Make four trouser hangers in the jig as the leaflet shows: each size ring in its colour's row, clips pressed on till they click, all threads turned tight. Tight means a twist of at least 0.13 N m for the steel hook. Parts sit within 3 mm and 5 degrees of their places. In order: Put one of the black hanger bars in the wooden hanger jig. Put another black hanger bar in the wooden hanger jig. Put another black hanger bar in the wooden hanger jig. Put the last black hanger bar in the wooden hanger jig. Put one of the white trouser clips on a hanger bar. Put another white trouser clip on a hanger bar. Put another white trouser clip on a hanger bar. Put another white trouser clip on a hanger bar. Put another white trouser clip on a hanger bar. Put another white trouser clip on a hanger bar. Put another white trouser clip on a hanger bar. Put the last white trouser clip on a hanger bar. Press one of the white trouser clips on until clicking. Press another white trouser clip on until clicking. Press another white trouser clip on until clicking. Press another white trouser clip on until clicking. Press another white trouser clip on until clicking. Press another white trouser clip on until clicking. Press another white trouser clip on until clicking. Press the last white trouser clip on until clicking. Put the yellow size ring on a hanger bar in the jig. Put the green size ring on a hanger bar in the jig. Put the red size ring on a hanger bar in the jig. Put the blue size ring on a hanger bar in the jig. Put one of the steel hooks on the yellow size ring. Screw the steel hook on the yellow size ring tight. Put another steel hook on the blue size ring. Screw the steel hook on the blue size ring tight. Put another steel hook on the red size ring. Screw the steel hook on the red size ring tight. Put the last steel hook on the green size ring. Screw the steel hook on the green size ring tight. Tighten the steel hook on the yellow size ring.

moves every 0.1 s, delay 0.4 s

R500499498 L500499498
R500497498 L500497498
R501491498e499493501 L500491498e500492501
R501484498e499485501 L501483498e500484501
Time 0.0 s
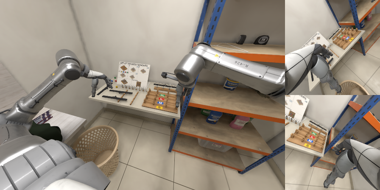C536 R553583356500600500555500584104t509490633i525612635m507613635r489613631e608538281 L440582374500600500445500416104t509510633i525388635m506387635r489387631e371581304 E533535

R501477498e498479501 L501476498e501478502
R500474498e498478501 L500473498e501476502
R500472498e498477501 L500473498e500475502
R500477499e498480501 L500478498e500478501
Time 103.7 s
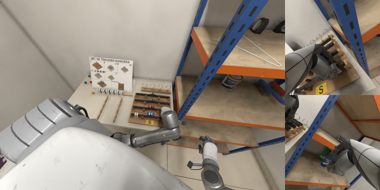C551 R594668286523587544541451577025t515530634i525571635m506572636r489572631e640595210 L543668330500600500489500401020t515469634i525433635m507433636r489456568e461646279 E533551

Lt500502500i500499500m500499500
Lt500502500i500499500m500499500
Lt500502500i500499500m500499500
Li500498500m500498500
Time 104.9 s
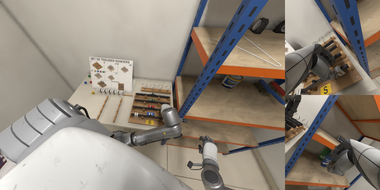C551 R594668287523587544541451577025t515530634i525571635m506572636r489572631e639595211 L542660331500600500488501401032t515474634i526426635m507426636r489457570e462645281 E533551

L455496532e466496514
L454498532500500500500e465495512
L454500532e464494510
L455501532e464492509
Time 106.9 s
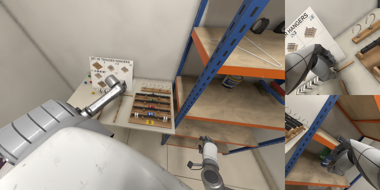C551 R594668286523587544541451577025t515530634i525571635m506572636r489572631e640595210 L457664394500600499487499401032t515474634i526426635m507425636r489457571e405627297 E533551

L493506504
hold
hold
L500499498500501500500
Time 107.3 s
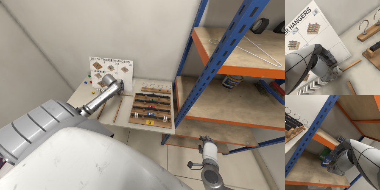C551 R594668286523587544541451577025t515530634i525571635m506572636r489572631e640595210 L451665398500600500487499401032t515474634i526426635m507425636r489457571e402625298 E533551

hold
hold
hold
hold
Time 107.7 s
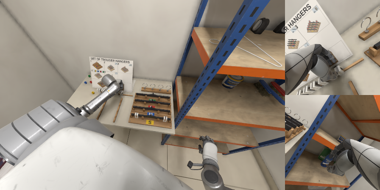C551 R594668286523587544541451577025t515530634i525571635m506572636r489572631e640595210 L450667399500600500487500401032t515474634i526426635m507425636r489457571e402625298 E533551

hold
L502498499
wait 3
L500507498
L500515498501500499500
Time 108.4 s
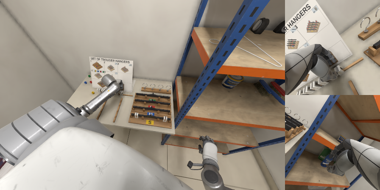C551 R594668286523587544541451577025t515530634i525571635m506572636r489572631e640595210 L450667399500600499486499401032t515474634i526426635m507425636r489457571e402625298 E533551

L500517499
L500514499
L500509499
L500505499
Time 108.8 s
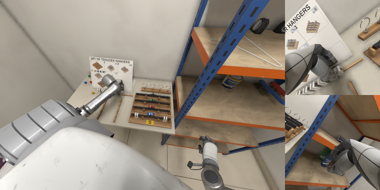C551 R594668286523587544541451577025t515530634i525571635m506572636r489572631e640595210 L450668399500600499486499401032t515474634i526426635m507425636r489457571e403626298 E533551

hold
hold
hold
Lt501496500i500504500m500504500
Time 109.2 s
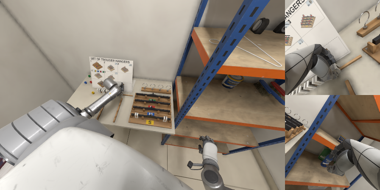C551 R594668286523587544541451577025t515530634i525571635m506572636r489572631e640595210 L450674399501600500486500401032t515474634i526426635m507425636r489457571e404627296 E533551

L500499498500501500500t501494500i500505500m500506500
L500499498500500500500i500505500m500506500
Lt500499500i500501500m500501500
Lt501487496i499507498m499506497r500500499
L500496500t503475491i498513496m499513494r500500497
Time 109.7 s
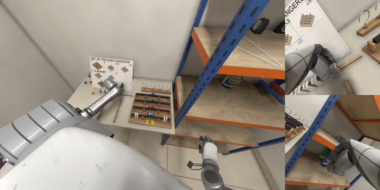C551 R594668286523587544541451577025t515530634i525571635m506572636r489572631e640595210 L450675399501600500486500401029t515472634i526428636m507427636r489457571e405628296 E533551

L500485499t504467486i498517494m499517492e494494506
L500472498t504467485i498518493m499517492r500500497
L503466495t503468486m499516493r500500497
L508466490t503471488i497516495m499515494r500500497
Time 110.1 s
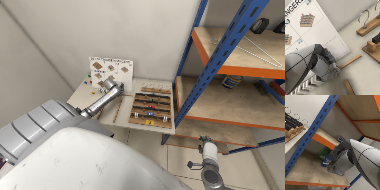C551 R594668286523587544541451577025t515530634i525571635m506572636r489572631e640595210 L450675399501600500486500401018t516466633i525432635m507432635r489457571e404628296 E533551

L516475482t502474490i497514495m500513494r500500497
L523484474t501479493i498511497m500510496r500499497
L530490467t500485495i499508497m500507497r500499497
L535493463t500490497i499506498m500505498r500499497
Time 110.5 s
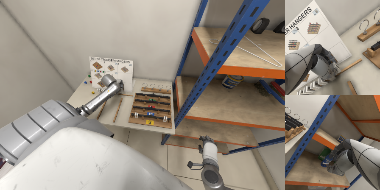C551 R594668286523587544541451577025t515530634i525571635m506572636r489572631e640595210 L451663397501600500486501401016t516465633i526433635m506433635r489457567e401625297 E533551

L536494461t499493498i499504499m500503499
L536494460t499492498i499505499m500504499r500499498
L535495461t500486496i499507498m500507498r500498499
L536496461t500483495i499509497m500508497
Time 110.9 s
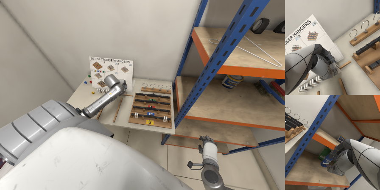C551 R594668286523587544541451577025t515530634i525571635m506572636r489572631e640595210 L462657386500600501486501401017t516466633i525432635m507433635r489456563e403627295 E533551

L535498462t500483495e522513491
L534501464t500485496i499508498e521512491
L527504471t500486496i499507498e518510491
L519504478t500487496m499507497e514507492
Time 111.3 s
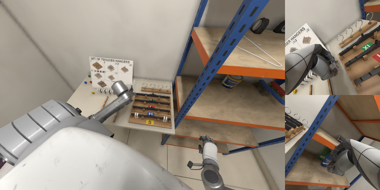C551 R594668286523587544541451577025t515530634i525571635m506572636r489572631e640595210 L477655370500600501486501401018t516466634i525432635m507433635r489454561e410633289 E533551

L509503488t500489497i499506498m499506498
Lt499490497i499505498m499505498
Lt499491498i500505499
L499500500t499491498
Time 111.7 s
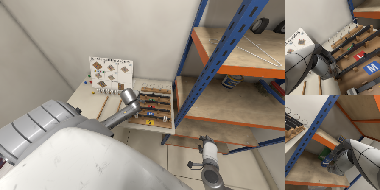C551 R594668287523587544541451577025t515530634i525571635m506572636r489572631e640595210 L490656356500600501486501401018t516466634i525433635m507433635r489453561e419639285 E533551

Lt499488497i499506499
Lt499489497i499505498
Lt499492498i499503499m500503499
Lt499495498m500502499
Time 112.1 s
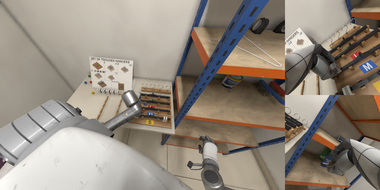C551 R594668286523587544541451577025t515530634i525571635m506572636r489572631e640595210 L492656354500600500486500401018t516467634i526433635m506433635r489453561e421640283 E533551

Lt499495499i500502500r500501501
L498500500t499495498r500501502
Lt499491498i500504499m500504499
Lt499489497i499505498r499500500
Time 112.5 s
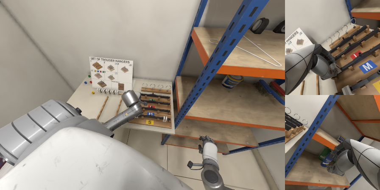C551 R594668286523587544541451577025t515530634i525571635m506572636r489572631e640595210 L492656354500600500486500401018t516467634i525432635m507433635r489453561e421640283 E533551

Lt499489497i499506498m500505498r500499499
Lt499490497i499505498m500505498r500499498
L499500499501500498500t499491498
L499502500501501496500t499490497
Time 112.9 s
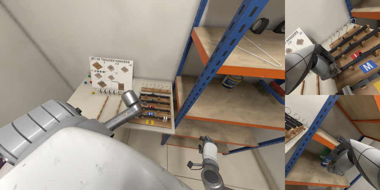C551 R594668286523587544541451577025t515530634i525571635m506572636r489572631e640595210 L492657354500600500486500401019t516467634i526432636m507432635r489454562e420639283 E533551

L499505500501502495500t499487497i499506499m500506498
L499509499501501497500t499487496
L499512499t499487496i499506498
L499515499t499490497m499505498
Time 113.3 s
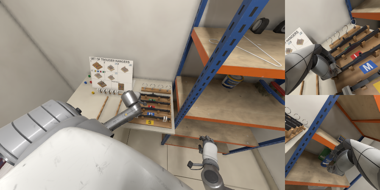C551 R594668286523587544541451577025t515530634i525571635m506572636r489572631e640595210 L492657354502600501486501401018t516467634i525433635m507433635r489453560e420639282 E533551

L499516499t498493498i500504499m499504499
L499515499t498494498m500503499
L499512499t498491498m500504499
L500508499t498492498
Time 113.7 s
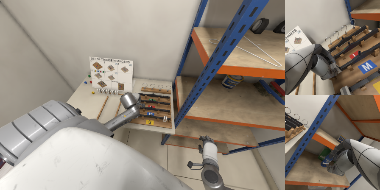C551 R594668287523587544541451577025t515530634i525571635m506572636r489572631e640595210 L492661355506600502484503401018t516466634i525433635m507432635r489453560e418639279 E533551

L499505499t498493498
Lt498495499i499503499m500503499
Lt498496499m500502499r500501502
Lt498497499i499502499r500501503
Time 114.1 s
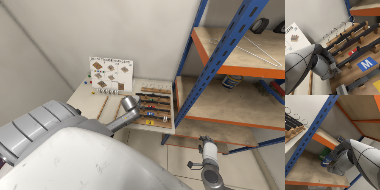C551 R594668286523587544541451577025t515530634i525571635m506572636r489572631e640595210 L492667355506600502484503401018t516467634i526432636m507432636r489453560e417639276 E533551

Lt498497499m500501499r500501504
Lt499496499m500502499r500501503
Lt499492498i500504499m500504499r500501501
Lt499496499i500502499m500502499
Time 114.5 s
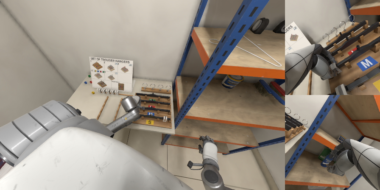C551 R594668287523587544541451577025t515530634i525571635m506572636r489572631e640595210 L492668355506600502485503401019t516467634i526432635m507432636r489454561e417640276 E533551

L500499499500501500500t500501500i499500500m499500500r500499499
Li500499500m500499500r500499499
L499499500500500500500t500501500i500499500m500499500
Lt500501500i500499500m500498500
Lt500502500i500498500m500498500
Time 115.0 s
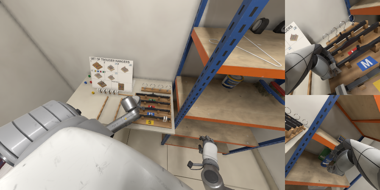C551 R594668286523587544541451577025t515530634i525571635m506572636r489572631e640595210 L492668355506600502484503401019t516467634i526432635m507432635r489455564e417640276 E533551

L499493499t499505500i500495500m500495500
L499481500t499504500m500495500r500501504e500499510
L495475504r500501505e497497514
L487478510500499499500m500499500r500501505e492495513
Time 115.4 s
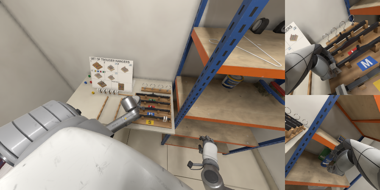C551 R594668287523587544541451577025t515530634i525571635m506572636r489572631e640595210 L492668355506600502484502401023t515469634i525431635m507430635r489454564e417639276 E533551

L478486517499499498500r500501504
L470495523499500497500
L465500529499500497500
L460503533499499497500
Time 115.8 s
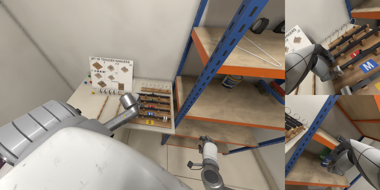C551 R594668287523587544541451577025t515530634i525571635m506572636r489572631e640595210 L490661356506600502484503401032t515473634i525426635m507425635r489455568e416639279 E533551

L457504535500499496500r500500501
L456505535500500496500
L456505535500500496500e476480511
L457505535500499497500e479480513
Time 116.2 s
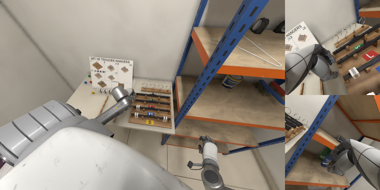C551 R594668287523587544541451577025t515530634i525571635m506572636r489572631e640595210 L478659367510600500485501401032t515473634i525426635m507425635r489456571e409634282 E533551

L458505534500499497500e483482514
L462505531500499497500
L469504525500499497500
L478502518
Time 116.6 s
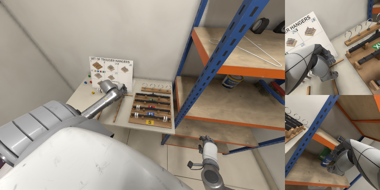C551 R594668286523587544541451577025t515530634i525571635m506572636r489572631e640595210 L459662382516599498485501401032t515473634i525426635m507425635r489456572e398626286 E533551

L484501512500500499500
L487501509
L489503508500499499500
L491505507
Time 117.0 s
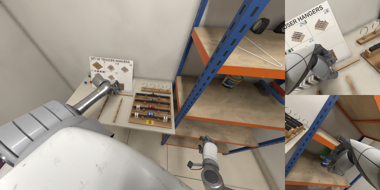C551 R594668286523587544541451577025t515530634i525571635m506572636r489572631e640595210 L445664395520598497486500401032t515473634i525426635m507425635r489456572e391619291 E533551

L494505505
L497502501
hold
hold
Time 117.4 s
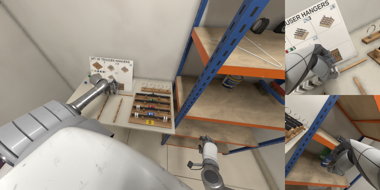C551 R594668286523587544541451577025t515530634i525571635m506572636r489572631e640595210 L440666399522598497487500401032t515473634i525426635m507425635r489456572e390617294 E533551

hold
hold
hold
L501499499
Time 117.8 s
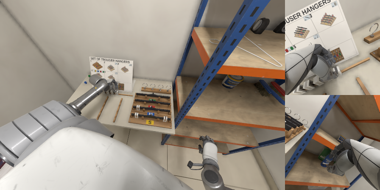C551 R594668286523587544541451577025t515530634i525571635m506572636r489572631e640595210 L438667400522598497487500401032t515473634i525426635m507425635r489456572e390617295 E533551

L502499499
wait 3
L500506498500501500500
L500514498
L500516499
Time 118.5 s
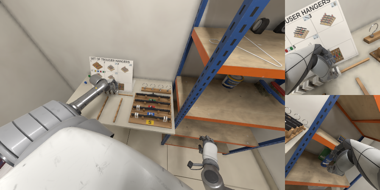C551 R594668286523587544541451577025t515530634i525571635m506572636r489572631e640595210 L439667400522598497487500401032t515473634i525426635m507425635r489456572e390617295 E533551

L500513499
L500509499
L501504499
hold
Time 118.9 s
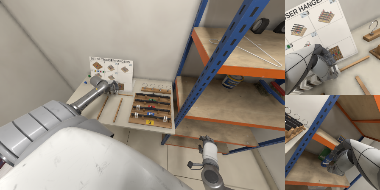C551 R594668286523587544541451577025t515530634i525571635m506572636r489572631e640595210 L439671400522598497486500401032t515473634i525426635m507425635r489456572e391618295 E533551

hold
hold
hold
Lt500498500i500501500m500502500
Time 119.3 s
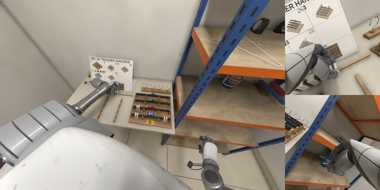C551 R594668286523587544541451577025t515530634i525571635m506572636r489572631e640595210 L439675400522598497486500401032t515473634i525426635m507425635r489456572e393619294 E533551

L499499499501501500500t501495500i500504500m500505500
Lm500505500
L500499498500500500500t501496500i500504500m500505500
Lt500496499i500502500m500503499
L500496499t502480494i499509497m499510496r500500498
L500484499t504465485i498517494m499517492r500500497
L501472498t505460480i497521492m499520490r500500497
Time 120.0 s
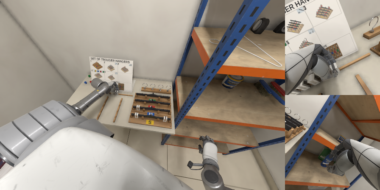C551 R594668286523587544541451577025t515530634i525571635m506572636r489572631e640595210 L439675400522598497485501401023t515469634i525429635m507430635r489456572e392619294 E533551

L506465496t504463482i497519493m499519491r500500497
L512465493t503466484r500500497
L523474488t503471487i498516494m498516493r500500497
L534484482t502477491i499513496m499513495r500500497
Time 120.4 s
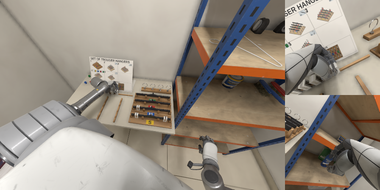C551 R594668286523587544541451577025t515530634i525571635m506572636r489572631e640595210 L439670400522598497486501401016t516464633i526432635m507433635r489456569e392618294 E533551

L542490478t501482494i499510497m499510496r500499497
L546492476t500487496i499508498m499508497r500499497
L548494474t500490498i499506499m499506498r500499497
L548494474t500492498i499504499m500505498
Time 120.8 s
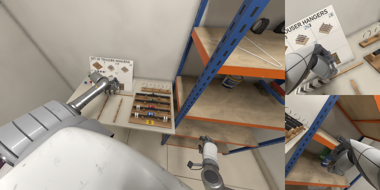C551 R594668286523587544541451577025t515530634i525571635m506572636r489572631e640595210 L446659397522598498486501401016t516464633i525432635m507432635r489456566e390616295 E533551

L549493474t500491498i499504499r500499498
L548493475t500492498
L548493475t500492498r500499499
L547493475t500492498m500504499
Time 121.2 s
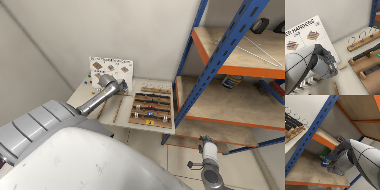C551 R594668286523587544541451577025t515530634i525571635m506572636r489572631e640595210 L465656387522598498486501401018t516466634i526432635m506432635r489455562e397623293 E533551

L548493474t500492498r500499500
L548493475t500491498
L547494475t499492497i500503499e536511507
L547494475t499493498e536510507
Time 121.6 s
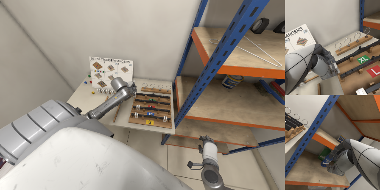C551 R594668286523587544541451577025t515530634i525571635m506572636r489572631e640595210 L486653376522598498486501401018t516466634i525432635m507433635r489454560e409631294 E533551

L547495475t499494498
L547496475t499490498i499504499m499505498
L547500475499501500500t500485495i499507498m499508497
L547505475t500484495
